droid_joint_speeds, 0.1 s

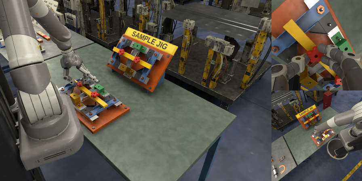R joints -96 32 -28 115 -8 48 77, 253 423 119, 16 -14 -98, 91 -36 20, 25, tips 0 -28 175, 30 10 178, 0 20 178, -30 107 171. Torso joints 837. Base. Camera 105 -615 812, 35 72 -60, 90 -43 1

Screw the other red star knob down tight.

[0.03, 0.01, 0.02, -0.02, 0.03, 0.02, -0.01, 0.94, 0.000, 0.000, 0.000, 0.000, 0.000, 0.000, 0.000, 0.000, 0.000, 0.000, 0.000, 0.000, 0.000, 0.000, 0.000, 0.00]
